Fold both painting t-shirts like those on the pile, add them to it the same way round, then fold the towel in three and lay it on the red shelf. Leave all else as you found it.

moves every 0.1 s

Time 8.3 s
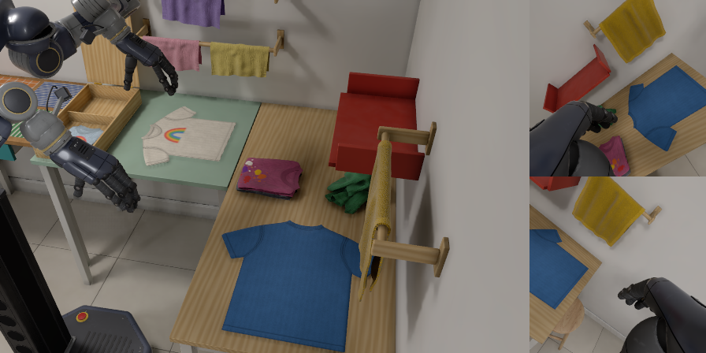C540 R425663425500600500599500484096t515488623i521606624m504606625r487607622l472604602e363639365 L429659522500600500401500516096t515512623i521394624m504394625r487393622l472396602e396633601

R499499500 L499499500
Le506507497
Le514518493
L498500500e518525490
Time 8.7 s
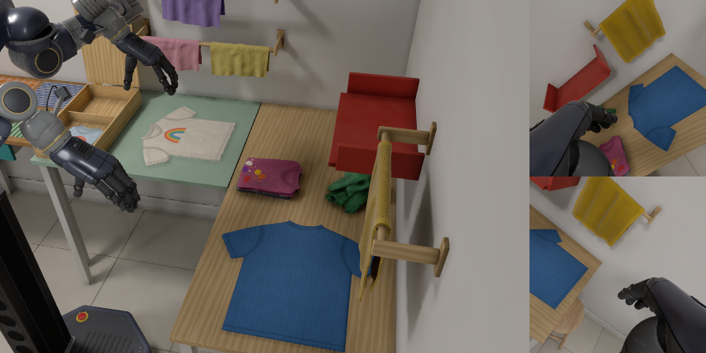C540 R425663425500600500599500484096t515488623i521606624m504606625r487607622l472604602e363639365 L429659522500600500401500516096t515512623i521394624m504394625r487393622l472396602e398637599

Le517524489
hold
hold
hold
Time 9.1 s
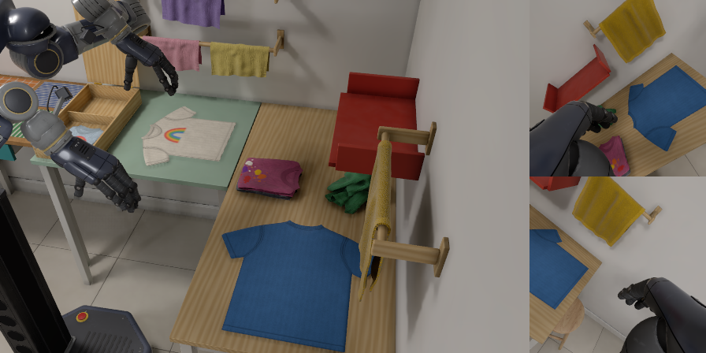C540 R425663425500600500599500484096t515488623i521606624m504606625r487607622l472604602e363639365 L429659522500600500401500516096t515512623i521394624m504394625r487393622l472396602e403643597

hold
R498500500 B503501500
B511504500
B520508500
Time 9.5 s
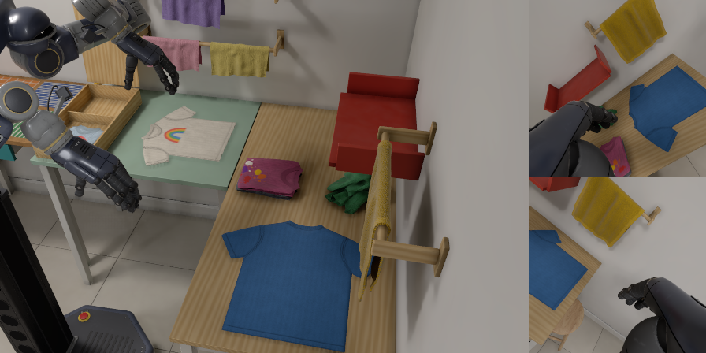C540 R427662426500600500599500484096t515488623i521606624m504606625r487607622l472604602e365639365 L430658522500600500401500516096t515512623i521394624m504394625r487393622l472396602e405642597

B528511500
B536513500
B542516500
B547518499
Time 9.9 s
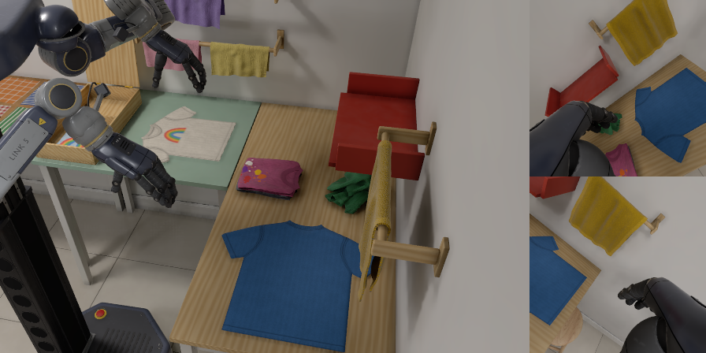C540 R446663429500600500599500484096t515488623i521606624m504606625r487607622l472604602e381639368 L449659526500600500401500516096t515512623i521394624m504394625r487393622l472396602e421643600

B550519499
B551519500
B551519500
B551519500
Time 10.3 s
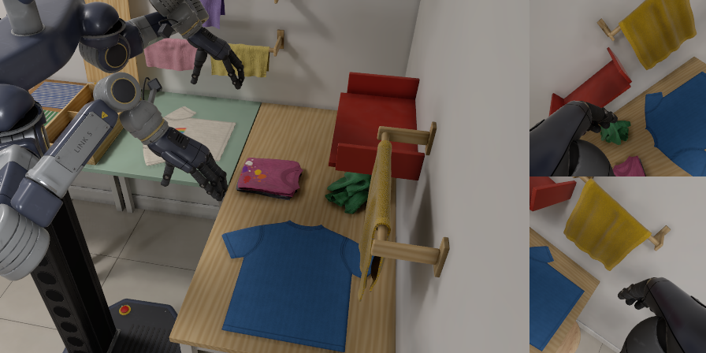C540 R470663434500600500599500484096t515488623i521606624m504606625r487607622l472604602e405639373 L473659531500600500401500516096t515512623i521394624m504394625r487393622l472396602e444643605

B549518500
B544517500
B538515499
B532512499
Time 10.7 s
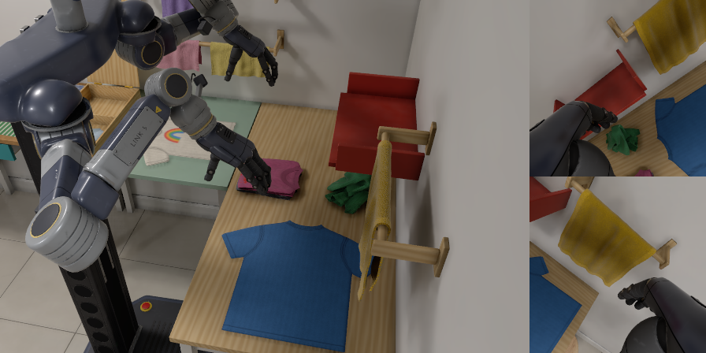C540 R490663439500600500599500484096t515488623i521606624m504606625r487607622l472604602e425639377 L494659535499600500401500516096t515512623i521394624m504394625r487393622l472396602e465642609

B524509500
B515506500
B507502500
hold
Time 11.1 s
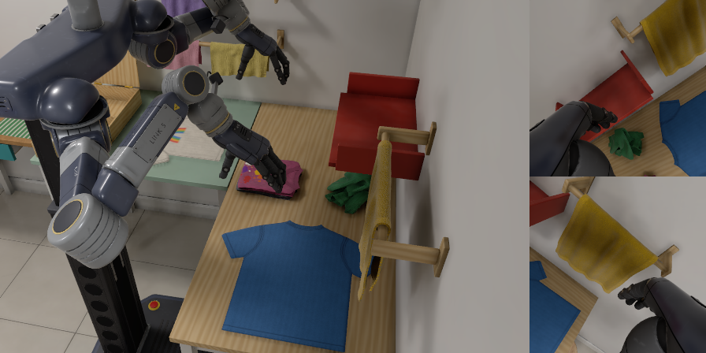C540 R496663440500600500599500484096t515488623i521606624m504606625r487607622l472604602e433639379 L499659536500600500401500516096t515512623i521394624m504394625r487393622l472396602e473642611

hold
hold
hold
hold
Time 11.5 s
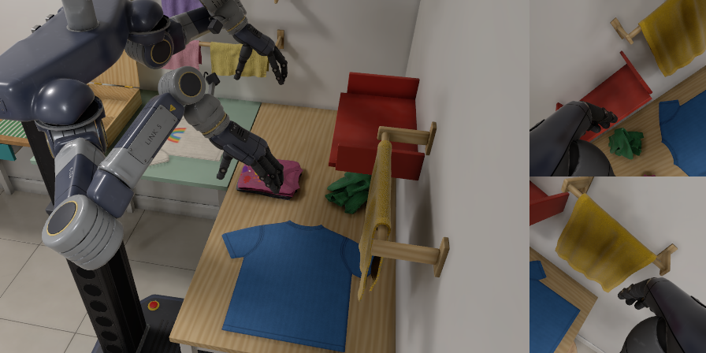C540 R495663439500600500599500484096t515488623i521606624m504606625r487607622l472604602e433639379 L498659536500600500401500516096t515512623i521394624m504394625r487393622l472396602e473642611

hold
hold
hold
L497499500
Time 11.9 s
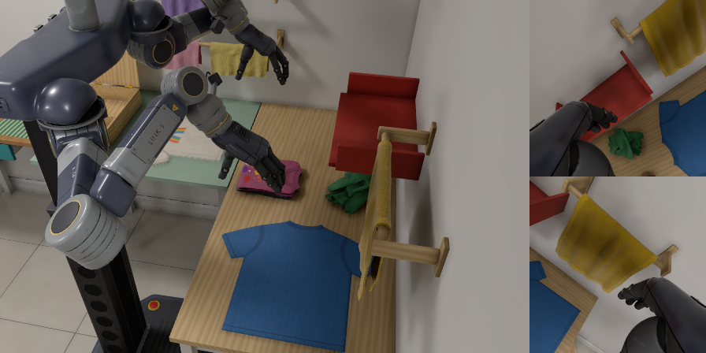C540 R495663439500600500599500484096t515488623i521606624m504606625r487607622l472604602e433639379 L499659536500600500401500516096t515512623i521394624m504394625r487393622l472396602e473642611

hold
R499502500 L499502500
R500506500e501507500 L500506500e500506499
R500511501e501512500 L499511500e501512499
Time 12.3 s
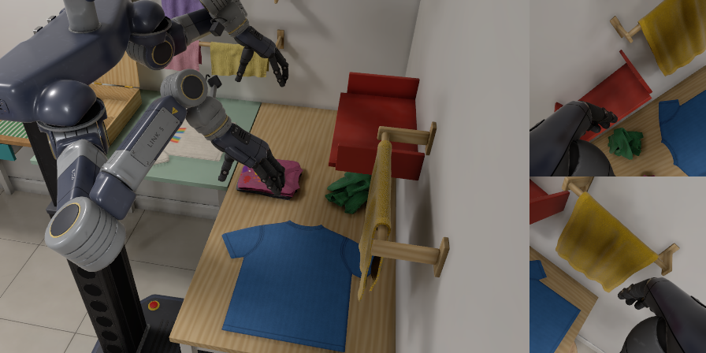C540 R495665439500600500599500484096t515488623i521606624m504606625r487607622l472604602e433641379 L499661536500600500401500516096t515512623i521394624m504394625r487393622l472396602e473644611

R499515501e501517501 L499515500e501517499
R498519500e501521500 L499519500e500521500
R498524500e500523500 L498524500e499524501
R498526500e499524500 L498526501e499525501
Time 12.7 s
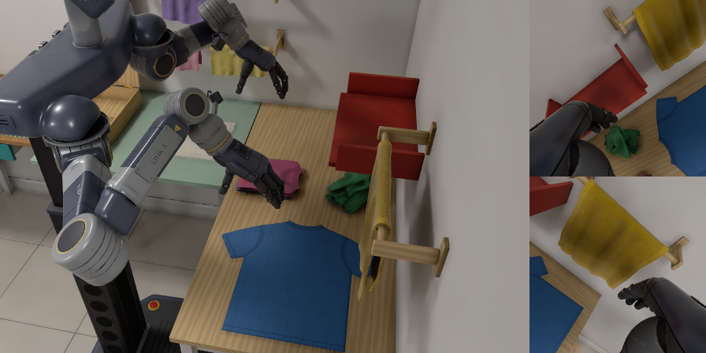C540 R495675439500600500599500484096t515488623i521606624m504606625r487607622l472604602e433649379 L499671536500600500401500516096t515512623i521394624m504394625r487393622l472396602e473653611

R499524500e500524500 L498524501e500525500
R499521500e500522500 L499521500e501522500
R499522500e501522501 L499522500e501521500
R499520500e501520501 L499520500e501520500
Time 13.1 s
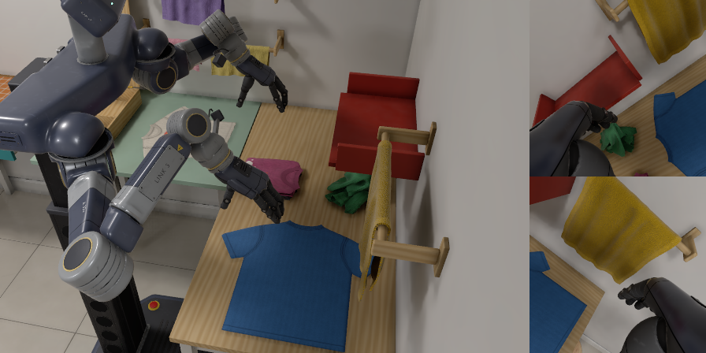C540 R495685439500600500599500484096t515488623i521606624m504606625r487607622l472604602e433660379 L499681536500600500401500516096t515512623i521394624m504394625r487393622l472396602e473663611

R499518501e501519501 L498518500e500519500
R499520501e501521500 L498520500e500521500
R498522500e500523500 L499522501e501523500
R498520500e500522500 L499520501e501521500
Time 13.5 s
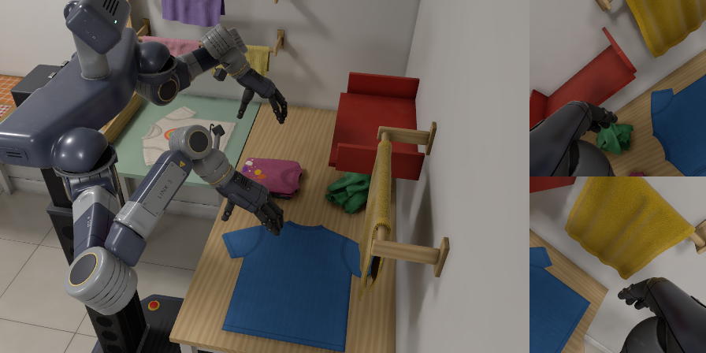C540 R495695439500600500599500484096t515488623i521606624m504606625r487607622l472604602e433669379 L499691536500600500401500516096t515512623i521394624m504394625r487393622l472396602e473672611

R499520500e500521500 L498520500e501521500
R499520500e501521501 L498521500e501522500
R499521500e502523501 L499522500e501523500
R499520500e501521501 L499520500e501520500
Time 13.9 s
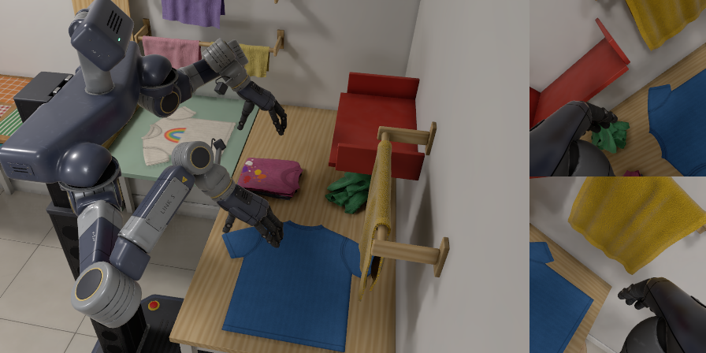C540 R495704439500600500599500484096t515488623i521606624m504606625r487607622l472604602e433679379 L499700536500600500401500516096t515512623i521394624m504394625r487393622l472396602e473682611

R499521500e500521500 L499520500e500521500
R499521500e500521500 L499520500e500522500
R498521501e501522500 L499521500e500523500
R498519501e501520500 L499519500e500520500
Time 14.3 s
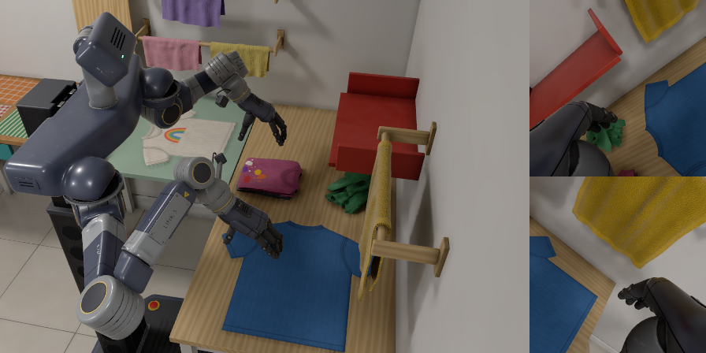C540 R495713439500600500599500484096t515488623i521606624m504606625r487607622l472604602e433688379 L499710536500600500401500516096t515512623i521394624m504394625r487393622l472396602e473692611

R499516500e500517500 L498516500e501517500
R499512500e501515501 L498512501e501514499
R499506500 L499506500e502510499
Le502503498
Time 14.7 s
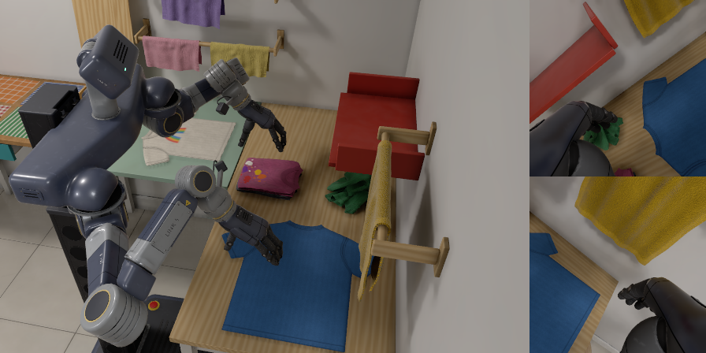C540 R495718439500600500599500484096t515488623i521606624m504606625r487607622l472604602e433694379 L499714536500600500401500516096t515512623i521394624m504394625r487393622l472396602e474698610

L499500500
hold
hold
hold
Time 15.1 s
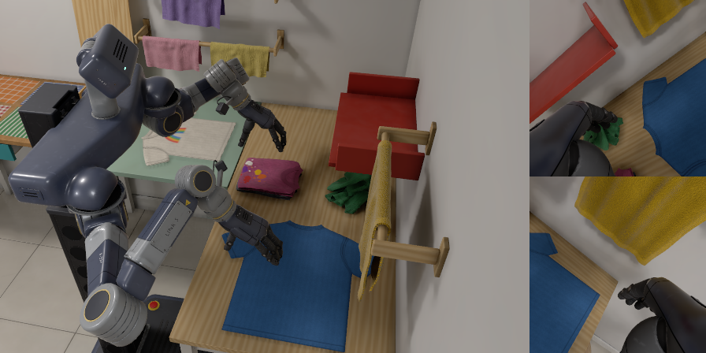C540 R495718439500600500599500484096t515488623i521606624m504606625r487607622l472604602e433694379 L499714536500600500401500516096t515512623i521394624m504394625r487393622l472396602e474698610

R496506501t500506501i500494501m500493500r500493500l500495503 L494507496t500494501i500506501m500507500r500507500l500505503e496493503
R493513501t500512501i500488501m500488500r500488500l500491505 L490514493t500489501i500512501m500512500r500512500l500509505e493488504
R492516501t500512501i500487501m500488500r500488500l500491504 L488517492t500488501i500513501m500512500r500512500l501509504e493487504
R492516500t500512500i500489500m500488500r500488500l501490504 L487518491t500487500i500511500m500512500r500512500l501510504e495488503
